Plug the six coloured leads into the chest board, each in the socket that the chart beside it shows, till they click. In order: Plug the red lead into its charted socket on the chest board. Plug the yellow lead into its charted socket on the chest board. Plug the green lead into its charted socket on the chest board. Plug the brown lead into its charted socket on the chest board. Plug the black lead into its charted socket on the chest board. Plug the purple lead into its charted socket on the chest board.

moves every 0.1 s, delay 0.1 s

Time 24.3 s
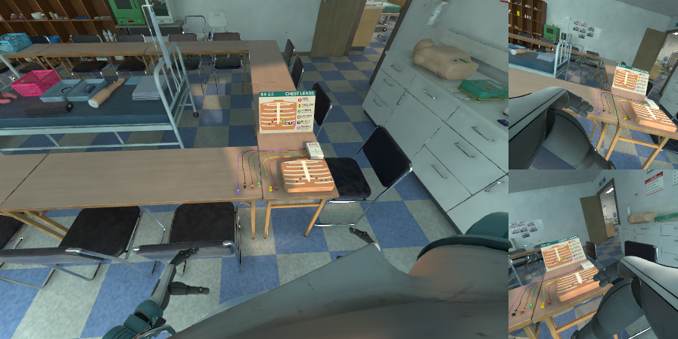C549 R580670309437555555560489579096t515488623i521606624m504606625e593593220 L458654285574556536543501410096t515512623i521394624m504394625e409601183 E478549

hold
L499500495
L497500487
L495500479
L494500474
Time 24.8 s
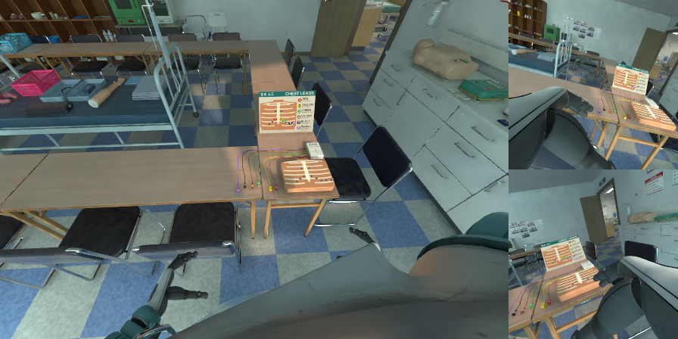C549 R580670309437555555560489579096t515488623i521606624m504606625e593593220 L457654281574556536543501410096t515512623i521394624m504394625e408600181 E478549

L494500473
L494500474
L495500477
L496500480
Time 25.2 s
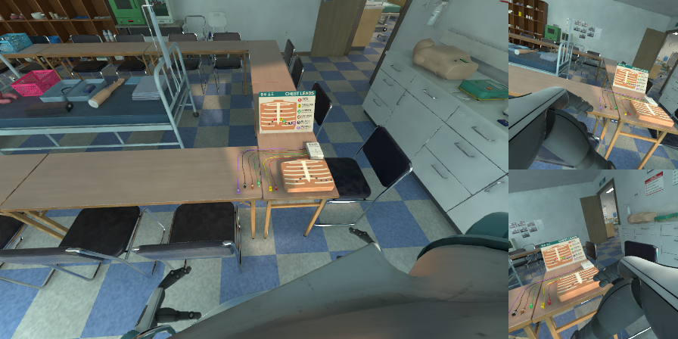C549 R580670309437555555560489579096t515488623i521606624m504606625e593593220 L454654270574556536543501410096t515512623i521394624m504394625e407594172 E478549

L497501486
hold
hold
hold
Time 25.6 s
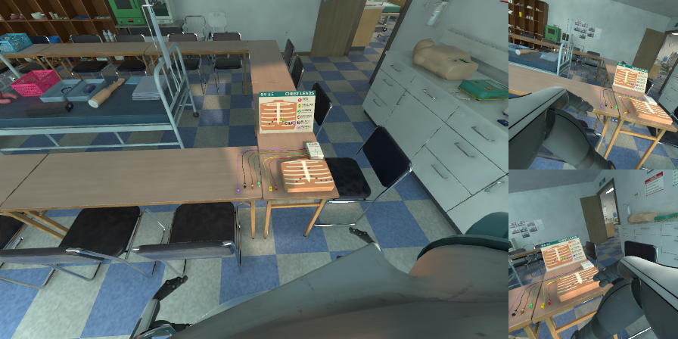C549 R580670309437555555560489579096t515488623i521606624m504606625e593593220 L453654265574556536543501410096t515512623i521394624m504394625e406591169 E478549

B502496502
B508487505
B516474510
B523463515
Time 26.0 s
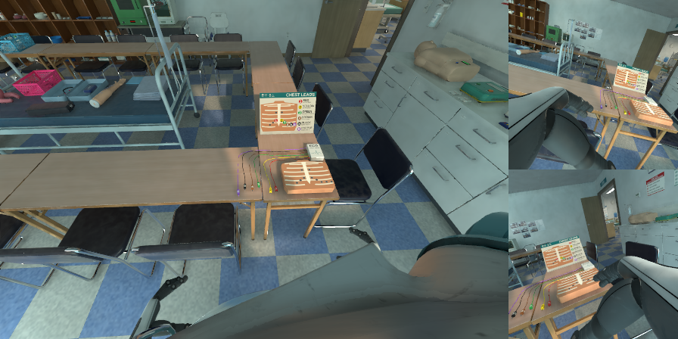C549 R580670310437555556560488579096t515488623i521606624m504606625e593593220 L454654266575556536543502410096t515512623i521394624m504394625e406591169 E478549

B527456518
B529452520
B529452520
B527457518
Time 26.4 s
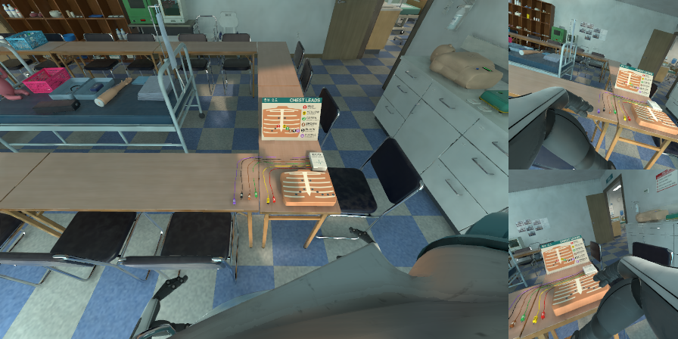C549 R580670309437555555560489579096t515488623i521606624m504606625e590593217 L453654265574556536543501410096t515512623i521394624m504394625e403591167 E478549

B522465514
B515475510
B508487506
hold
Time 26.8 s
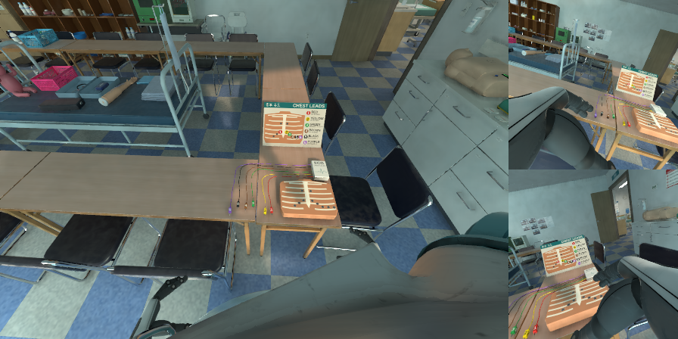C549 R580671309437555555560489579096t515488623i521606624m504606625e591593218 L453654265574557536543501410096t515512623i521394624m504394625e405591167 E478549

hold
hold
hold
hold
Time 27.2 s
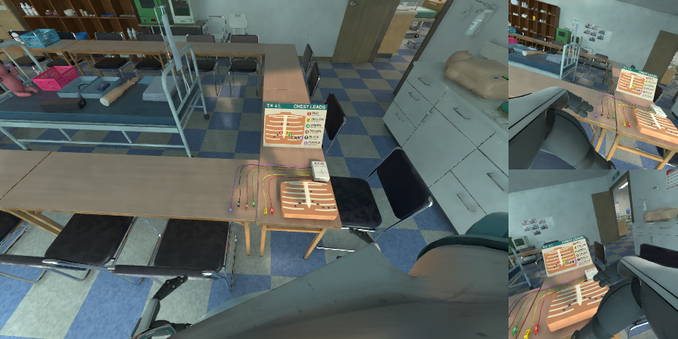C549 R580670309437555555560488579096t515488623i521606624m504606625e593593220 L453654265574556536543501410096t515512623i521394624m504394625e406591169 E478549

hold
hold
hold
E490497
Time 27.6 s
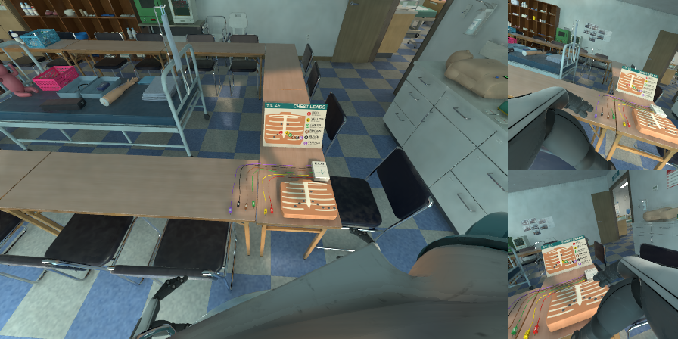C549 R580670309437555555560489579096t515488623i521606624m504606625e593593220 L453654265574556536543501410096t515512623i521394624m504394625e406591169 E478549

E465490
E435482
E414477
E412476
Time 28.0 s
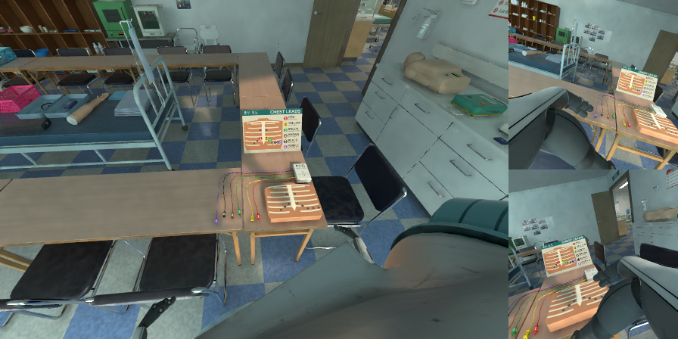C546 R565671321429555544545489588096t515488623i521606624m504606625e593594236 L448655256567556548558501418096t515512623i521394624m504394625e418592153 E468546

E433482
hold
hold
hold
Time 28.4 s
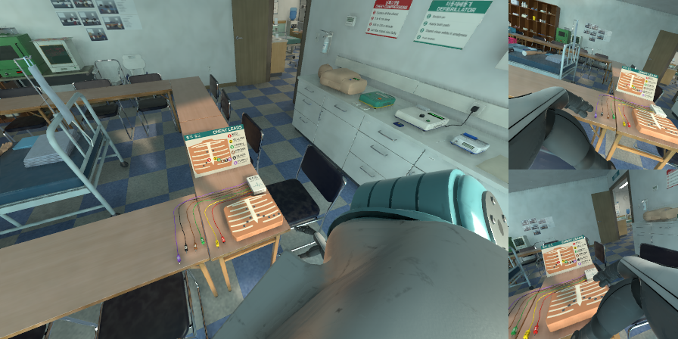C542 R538673335419555523520489597096t515488623i521606624m504606625e588595261 L443656241551556565578501437096t515512623i521394624m504394625e442594134 E453542

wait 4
Rm500499500
Ri498500500m500485500
Ri496500500m500453485
Ri495500500m501445465
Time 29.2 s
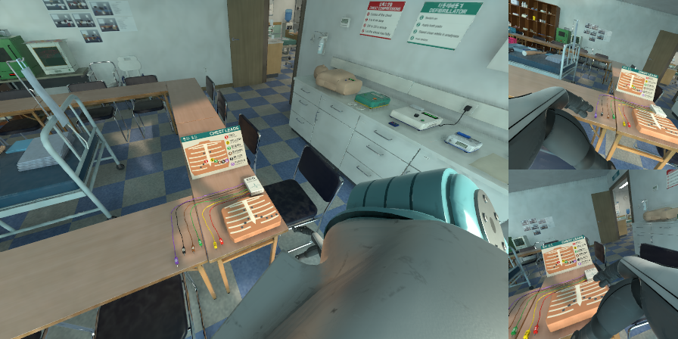C542 R537673336419555522519489598096t515488623i521606624m504602625e587595261 L442657240551556565578501438096t515512623i521394624m504394625e443594133 E452542

Rm502458453
Ri498500500m502482464
hold
hold
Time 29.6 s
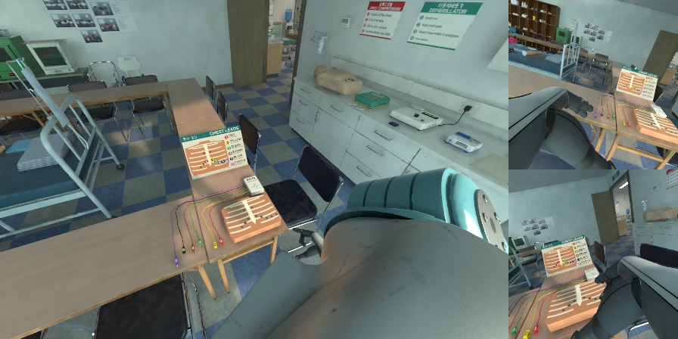C542 R537673336419555522519489598072t515488623i516604624m505546585e587595261 L442657240551556565578501438096t515512623i521394624m504394625e443594133 E452542

hold
R499500500m500500499
R496499501500500501500
R490498503500499503500
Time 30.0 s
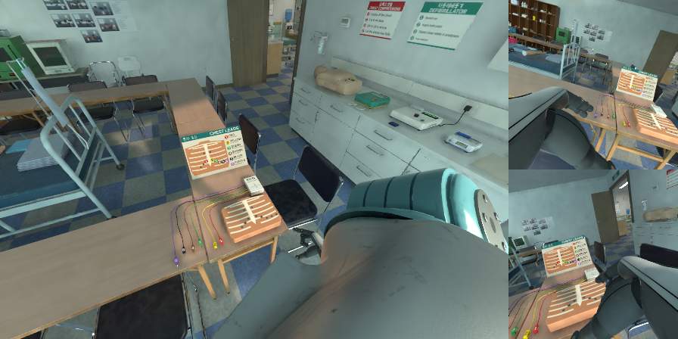C542 R537673336419555522519489598072t515488623i516605624m506544575e587596261 L442657240551556565578501438096t515512623i521394624m504394625e443594133 E452542

R483497504501498505500
R475495506501496506500
R468493507501495508500
R461489508502495510500
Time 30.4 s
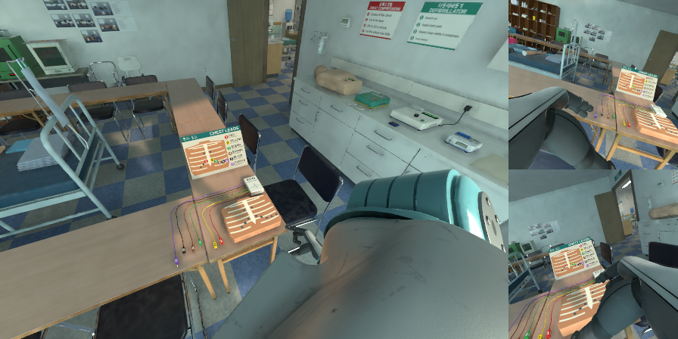C542 R528671338414548519515489598072t515488623i516605624m506544574e586598264 L442657240551556565578501438096t515512623i521394624m504394625e443594133 E452542

R456486509502494512500
R450483509502492513500
R446479510503490514500
R442474509503489515500
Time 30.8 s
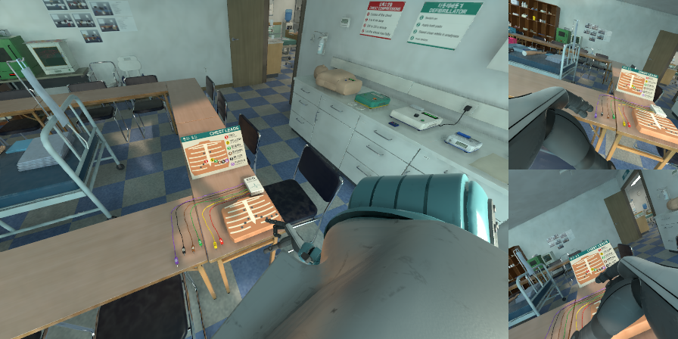C542 R507664341406531511508488599072t515488623i516605624m506544574e581602271 L442657240551556565578501438096t515512623i521394624m504394625e443594133 E452542

R440470508503488516500e477513525
R439465506503487517500
R439460504503485517500
R440456502504483517500
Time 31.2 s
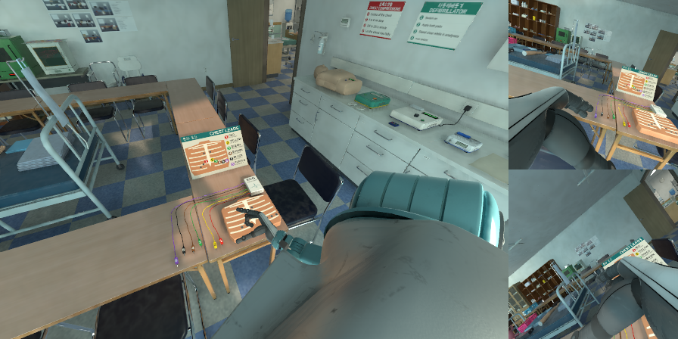C542 R481649344400507494493483598072t515488623i516605624m506544574e571608283 L442657240551556565578501438096t515512623i521394624m504394625e443594133 E452542

R443453500505482517500
R446450498505481516500
R450447495505480514500
R455446493506479513500
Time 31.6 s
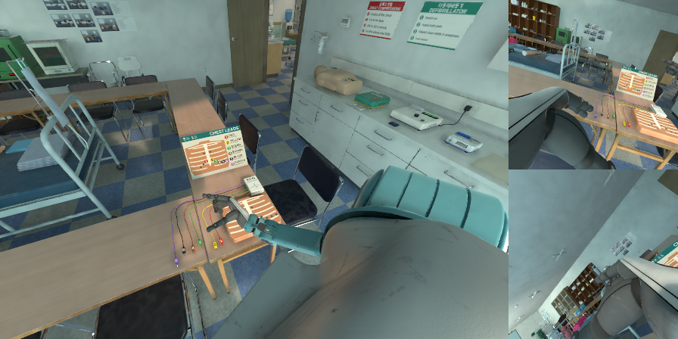C542 R457627342407485467472472592072t515488623i516606624m506544574e559609298 L442657240551556565578501438096t515512623i521394624m504394625e443594133 E452542

R460446492507478511500e471486543
R465447491508477509500e472480544
R472449491509477507500e472477541
R478451491509477505500e474474538
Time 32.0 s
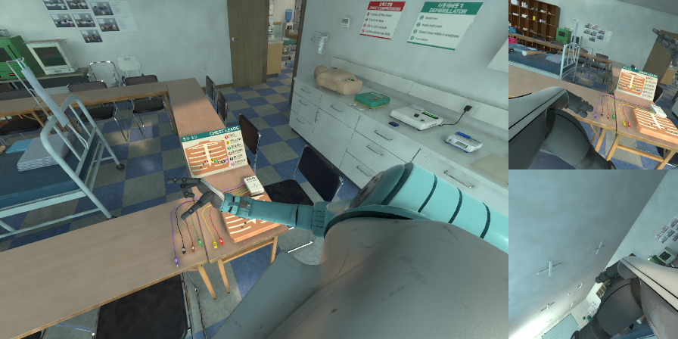C542 R441604337426477437450457575072t515488623i516606624m506544574e547604316 L442657240551556565578501438096t515512623i521394624m504394625e443594133 E452542

R483454491510478503500e476470536
R487458491512479501500e478467534
R491463491514480499500e480464531
R495470490517481497500e482462529
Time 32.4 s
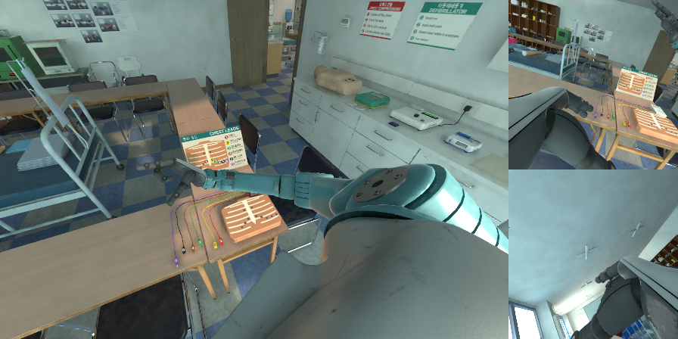C542 R436588333448484416433446551072t515488623i516606624m506544574e536592331 L442657240551556565578501438096t515512623i521394624m504394625e443594133 E452542

R499476491519482496500e484461525
R502482492520484496500e486461521
R505487495521485495500e489460518
R509492499522487494500e492460516
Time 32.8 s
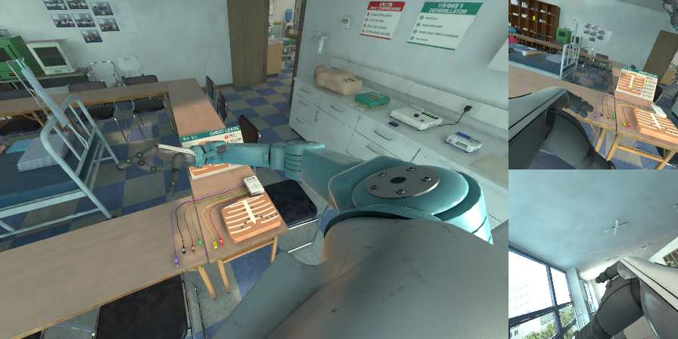C542 R436578328475515404420441512072t515488623i516606624m506544574e529575342 L442657240551556565578501438096t515512623i521394624m504394625e443594133 E452542

R512494505522488493500e494460513
R515494510522490493500e496461511
R517494513521491492500e500462508
R520493517519493492500e501464507
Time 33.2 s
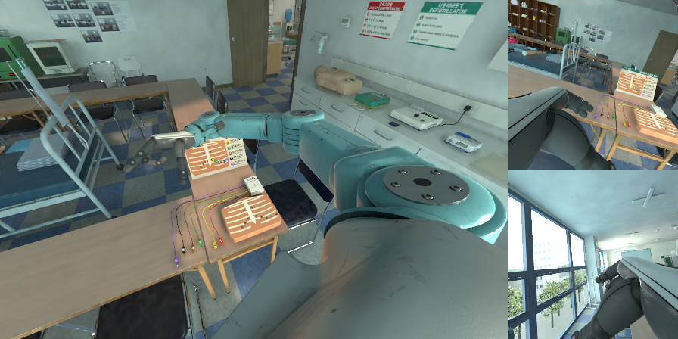C542 R441576330491543410415449484072t515488623i516606624m506544574e527558348 L442657240551556565578501438096t515512623i521394624m504394625e443594133 E452542

R521492520518494492500e501465505
R522491522517495491500e502466503
R522491522515497491500e505471502
R522490522514498492500e506473500
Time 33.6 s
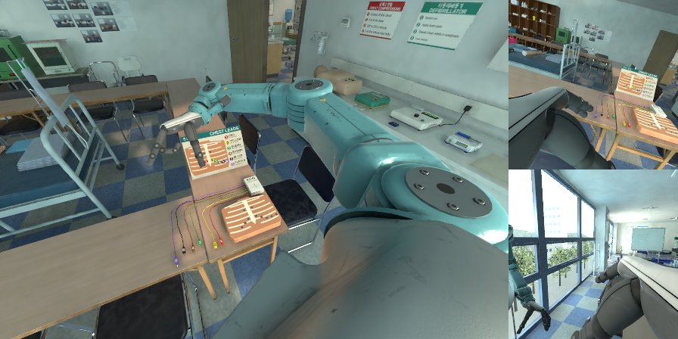C542 R452574340507567426412470463072t515488623i516606624m506544574e528543350 L442657240551556565578501438096t515512623i521394624m504394625e443594133 E452542

R523489521513498493500e506475500
R522489520511499493500e506477499
R520490518509500493500e506480498
R519490516508500494500e506483498
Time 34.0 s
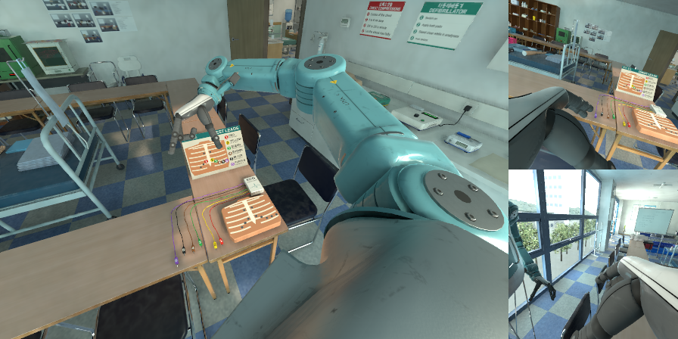C542 R462570350516578439410486458072t515488623i516606624m506544574e531533350 L442657240551556565578501438096t515512623i521394624m504394625e443594133 E452542

R517491514507500495500e506487498
R515492512506501496500e505488499
R512493509505501496500
R509494507504500497500
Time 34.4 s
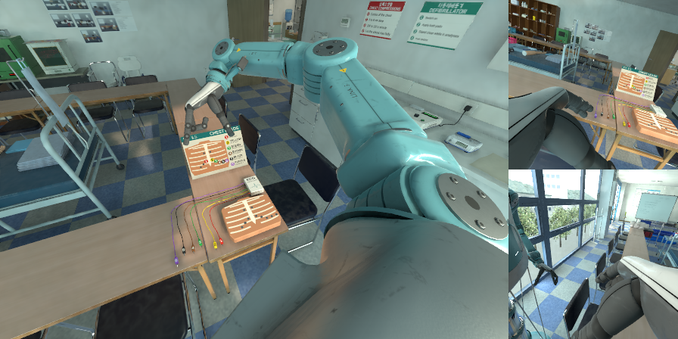C542 R469566356521582447409496459072t515488623i516606624m506544574e534526349 L442657240551556565578501438096t515512623i521394624m504394625e443594133 E452542

R506497505502500498500
R503499502
R502500501
hold
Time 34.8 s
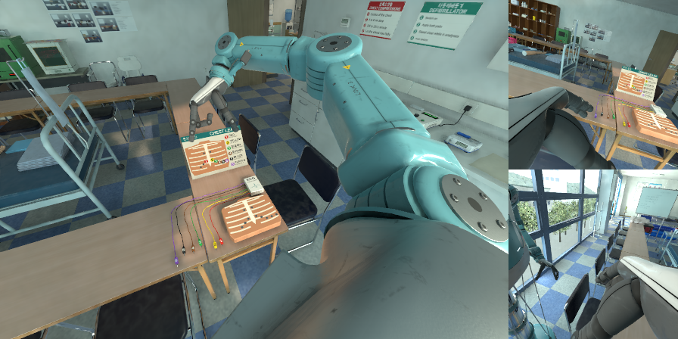C542 R472565357523583449409500459072t515488623i516606624m506544574e535525349 L442657240551556565578501438096t515512623i521394624m504394625e443594133 E452542

R500500500
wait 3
R500501500 L500501500
R500503500e501503500 L500504500e500504500
R500507500e501509500 L500507500e500507500
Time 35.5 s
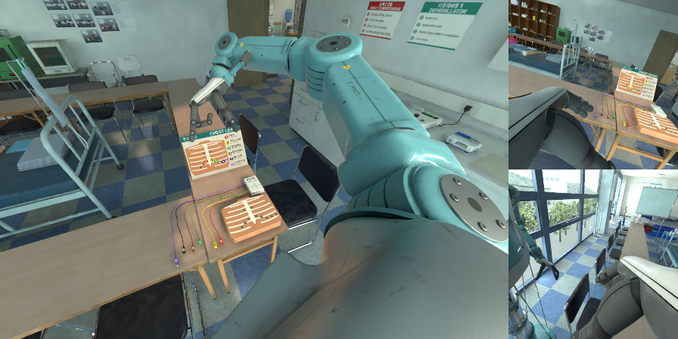C542 R472565357523583449409500459072t515488623i516606624m506544574e535525349 L442657240551556565578501438096t515512623i521394624m504394625e443594133 E452542

R500511500e501514501 L500510500e500511500
R500514500e501517501 L500513500e500513500
R500516500e501520501 L500517500e499517500
R500519500e501523501 L500520500e499520500
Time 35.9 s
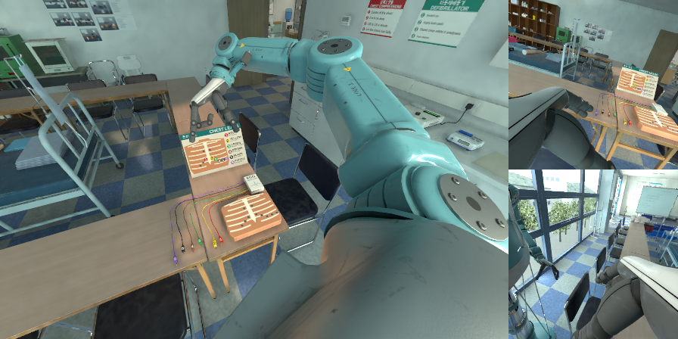C542 R472565357523583449409500459072t515488623i516606624m506544574e535526349 L443657240551556565578501438096t515512623i521394624m504394625e443594133 E452542

R500523500e502526502 L500522500e499522500
R499525500e502527502 L500525500e500523501
R500528500e502527502 L500528500e499524503
R500525500e502525502 L500525500e499522502
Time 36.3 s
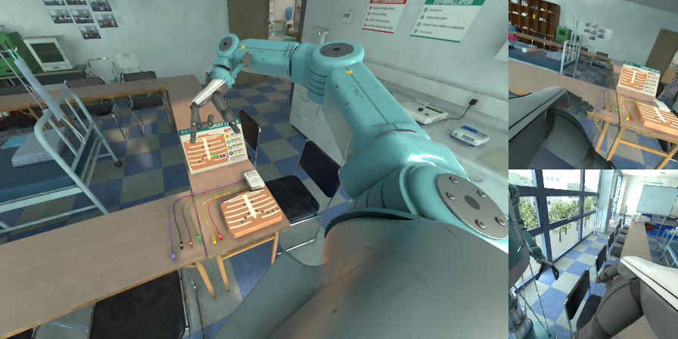C542 R472566357523583449409500459072t515488623i516606624m506544574e536527349 L443657240551556565578501438096t515512623i521394624m504394625e443594133 E452542

R500521500e501523502 L500520500e500520500
R500521500e501523502 L500521500e500520500
R500520500e501523502 L500520500e500520500
R500520500e501523502 L500520500e500520500
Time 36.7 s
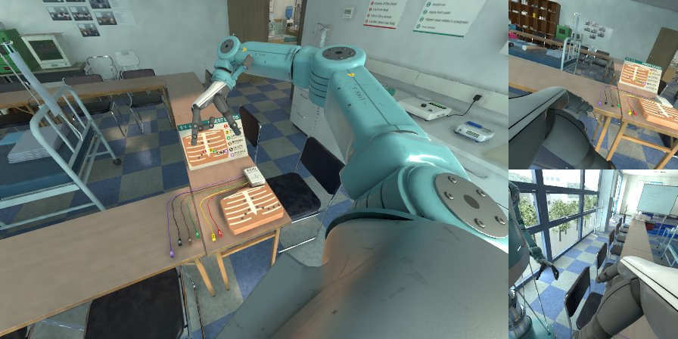C542 R473567356523583449409500459072t515488623i516606624m506544574e538528349 L444659239551556565578501438096t515512623i521394624m504394625e443593133 E452542

R500521500e501523502 L500521500e499520500
R500523500e501523502 L500522500e499521501
R499521500e501523502 L500521500e499520501
R500519500e501522502 L500520500e500519500
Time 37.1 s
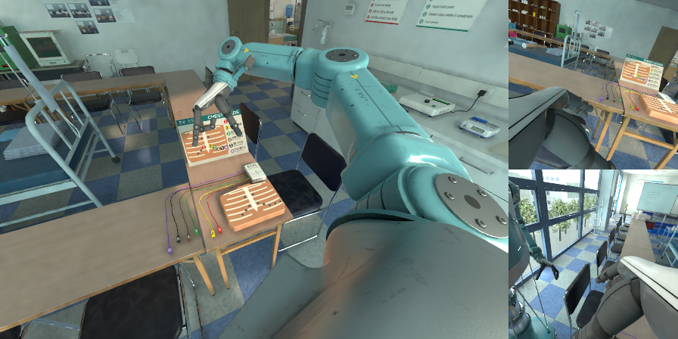C542 R474567355523583449409500459072t515488623i516606624m506544574e539529349 L445658238551556565578501438096t515512623i521394624m504394625e444592132 E452542

R500519500e501522502 L500519500e500519500
R500520501e501522502 L500519500e500520500
R500522500e501524502 L500522500e499521501
R500522500e501524502 L500522500e499521501
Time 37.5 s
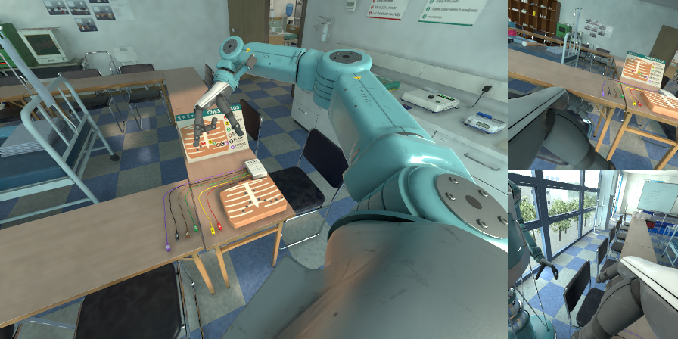C542 R475567354523583449409500459072t515488623i516606624m506544574e541529349 L446658237551556565578501438096t515512623i521394624m504394625e445592131 E452542

R500522500e501524503 L500522500e499521501
R500521500e501524503 L500522500e499520501
R500521500e501523503 L500521500e499519501
R500521500500500499500e501522503 L500520500e500519501
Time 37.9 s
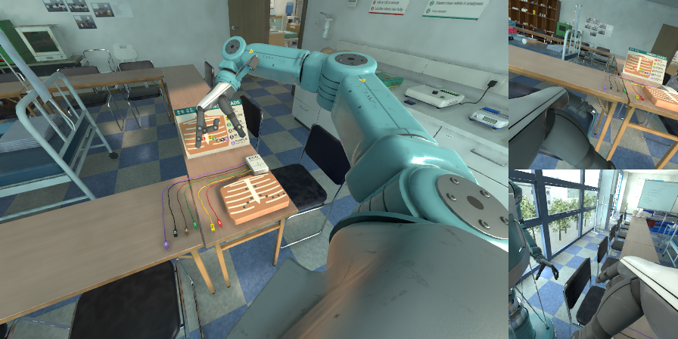C542 R477567353523583449409500458072t515488623i516606624m506544574e543530349 L447658236551556565578501438096t515512623i521394624m504394625e446592130 E452542

R500520500e501522503 L500520500e500519500
R500521500e501524503 L500521500e499520501
R500521500e502524503 L500521500e499520501
R500522501e502525503 L500522500e499520501
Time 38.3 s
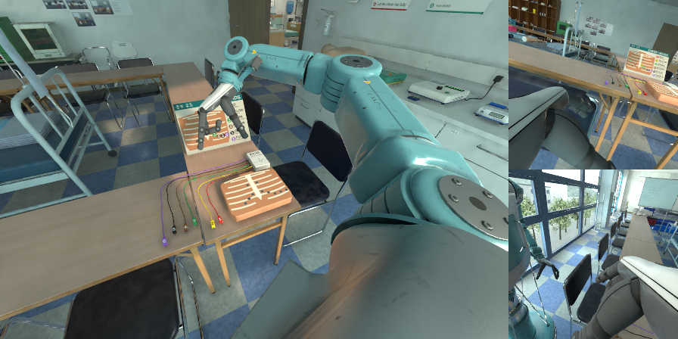C542 R478567351524583449409501459072t515488623i516606624m506544574e545531348 L449658234551556565578501438096t515512623i521394624m504394625e448591129 E452542

R500522501e502525503 L500522500e499520502
R500522500e502524503 L500521500e499519501
R499521500e502523503 L500521500e499519501
R500521500e502524503 L500521500e498519501
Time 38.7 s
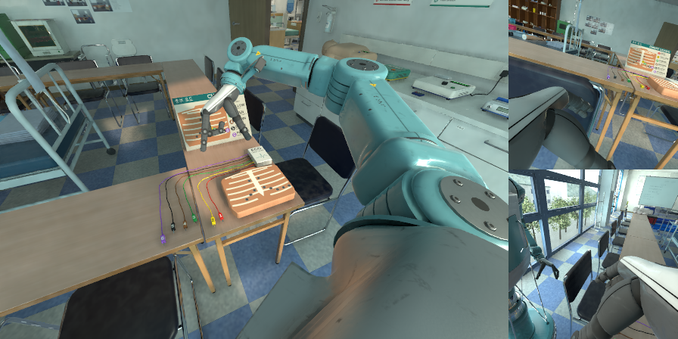C542 R480567350524583449409501459072t515488623i516606624m506544574e548532348 L451658232551556565578501438096t515512623i521394624m504394625e449590128 E452542

R500521500e502524503 L500521500e498519501
R500522500e502525503 L501522500e499519502
R500521500e502524503 L501521500e499518502
R500519500e502523503 L500519500e498517502
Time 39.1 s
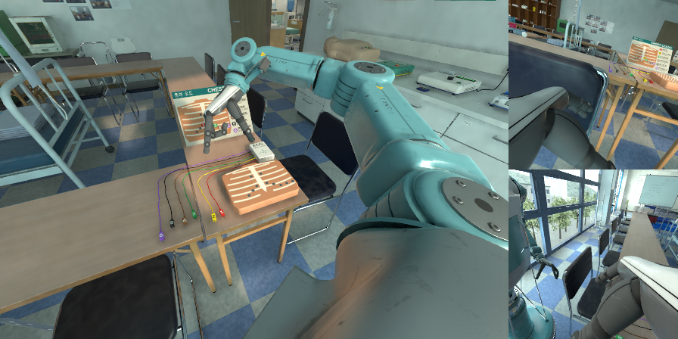C542 R483567347524583449409501459072t515488623i516606624m506544574e551534347 L454658230551556565578501438096t515512623i521394624m504394625e451589126 E452542

R500518500e502522503 L500518500e498517501
R500520500e502523503 L500520500e498518501
R500522500e502525503 L500522500e498519502
R500520500e502525503 L500520500e498518502
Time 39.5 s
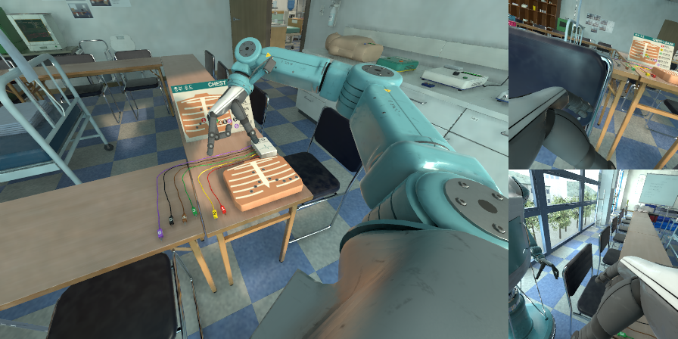C542 R485566345524583449409501459072t515488623i516606624m506544574e555536346 L456658228551556565578501438096t515512623i521394624m504394625e452589125 E452542

R500519500e502525503 L500519500e498518502
R500518500e502525503 L500518500e499517501
R500516500e502524503 L499516500e499516500
R500512499e502520503 L499513500e499513500
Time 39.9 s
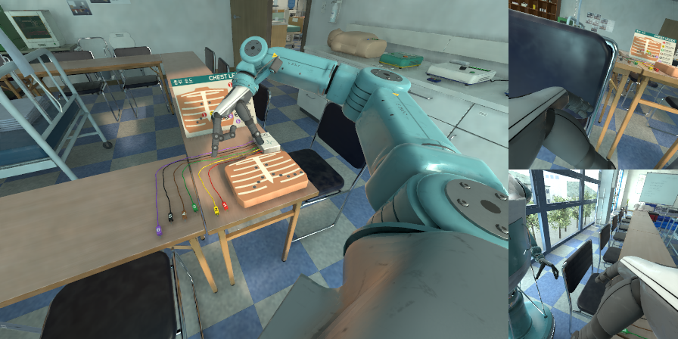C542 R489565342524583449409500459072t515488623i516606624m506544574e559536345 L460656225551556565578501438096t515512623i521394624m504394625e455586122 E452542

R501508499e501515502 L500510500e499509501
R501505500500500501500e501510501 L501506500e499505501
R501503500e501506500
hold
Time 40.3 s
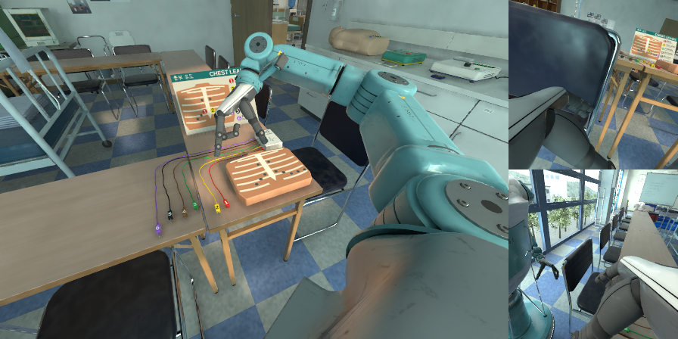C542 R490563341523583449409500459072t515488623i516606624m506544574e561538344 L461655224551556565578501438096t515512623i521394624m504394625e456585121 E452542

hold
L500501500
hold
R499501500
R499505500e499505501 L500505500e499504500
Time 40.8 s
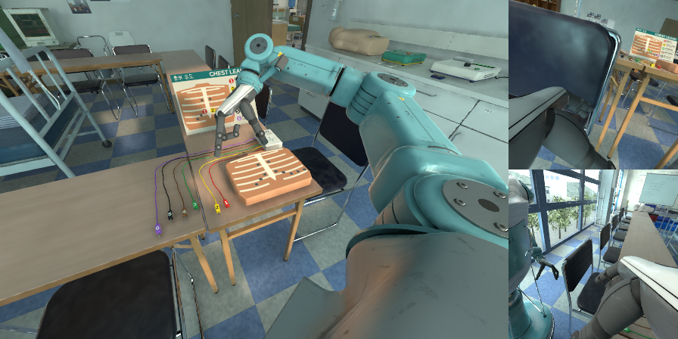C542 R490564341523583449409500459072t515488623i516606624m506544574e561539344 L461656224551556565578501438096t515512623i521394624m504394625e456586121 E452542

R499514501500500499500e499513503 L500512500e498511501
R499522501e500522504 L500520500e498517502
R499526501e501526504 L500525500499500499500e497520504
R500528501e502525503 L500528500e496522506
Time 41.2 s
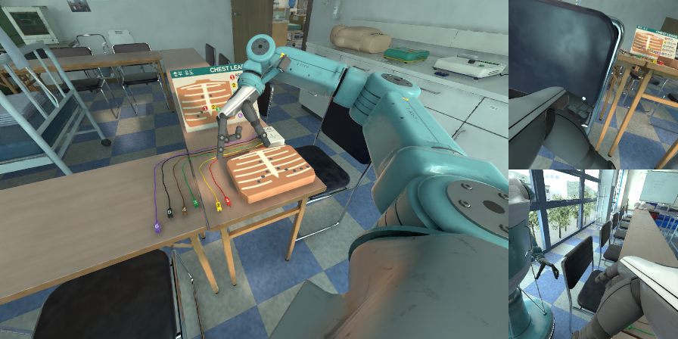C542 R492564339524583449409501459072t515488623i516606624m506544574e563538343 L463655221551556565578501438096t515512623i521394624m504394625e458583119 E452542

R500525500e502523503 L500526500e496521505
R500522500e502523503 L500523500e497519504
R501517499e502522503 L500518500501500501500e498516503
R502510499e502518502 L499511501e499512500
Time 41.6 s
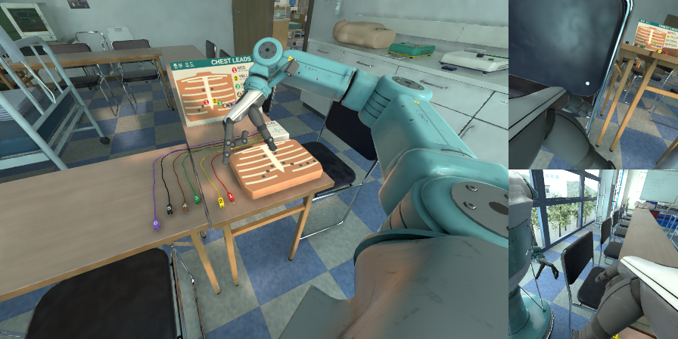C542 R496565336524583449409501459072t515488623i516606624m506544574e567538341 L467657218551556565578500438096t515512623i521394624m504394625e460583118 E452542

R501503499500500501500
hold
hold
hold
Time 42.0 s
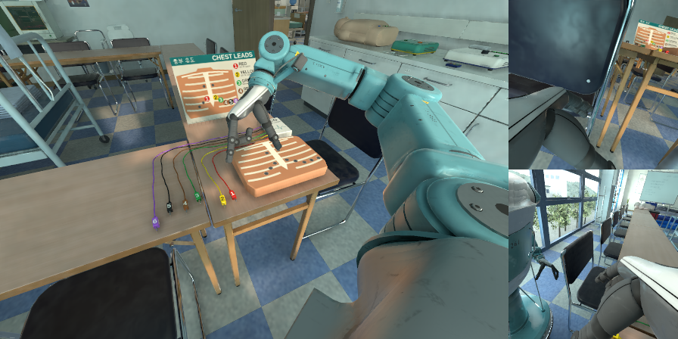C542 R498562334523583449409500459072t515488623i516606624m506544574e570539340 L468654217551556565578501438096t515512623i521394624m504394625e461582117 E452542

hold
hold
R498503502499500500500
R494507506497499500500
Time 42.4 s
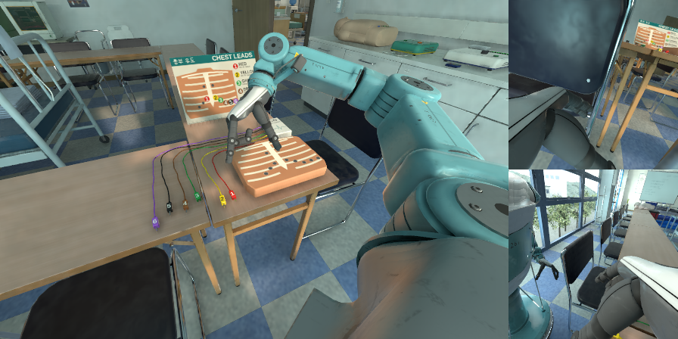C542 R498563334523583449409500459072t515488623i516606624m506544574e570539340 L468654217551556565578501438096t515512623i521394624m504394625e461582117 E452542

R489511509495498500500e485501505
R484516513494498500500e478500507
R481521516494499500500e472501508
R479527518494499499500e468502507
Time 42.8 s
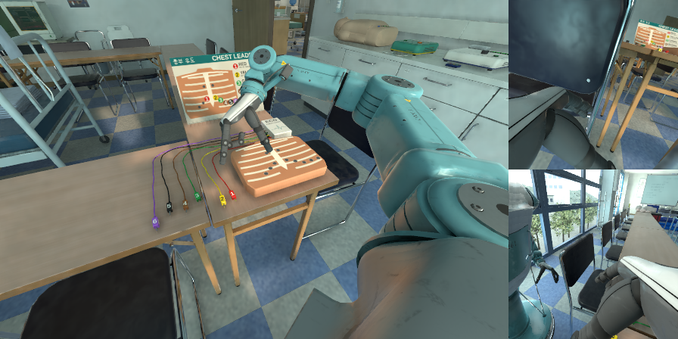C542 R493567337524579444410497457072t515488623i516606624m506544574e563539342 L468654217551556565578501438096t515512623i521394624m504394625e461582117 E452542

R479530519495499499500e464502506
R478531521e461502505
R480531522500501500500e462502503
R483529522503501500500e464501500
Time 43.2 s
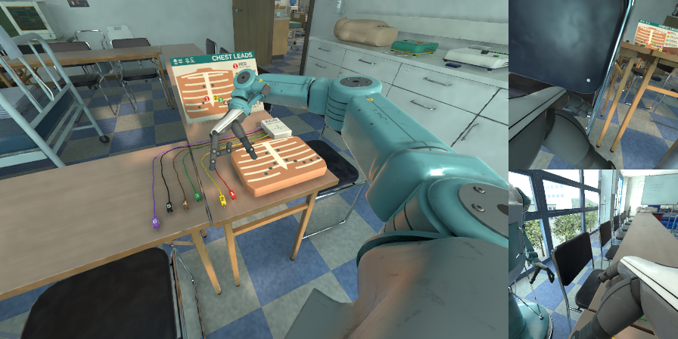C542 R483580347525575439410494456072t515488623i516606624m506544574e548540345 L468654217551556565578501438096t515512623i521394624m504394625e461582117 E452542

R485525521505501500500e466501498
R487520520507500500500e469500496
R489515518508500500500e473500497
R492510515507500501500e479499497
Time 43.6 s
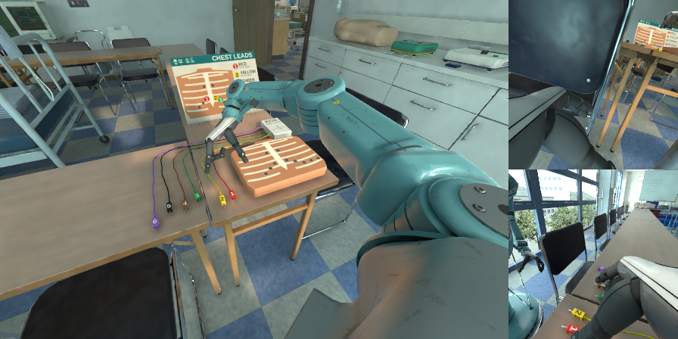C542 R477591356525579444410497457072t515488623i516606624m506544574e533541344 L468655217551556565578501438096t515512623i521394624m504394625e461582117 E452542

R495506511506499501500
R497503507504499500500
R498502503502500500500
hold
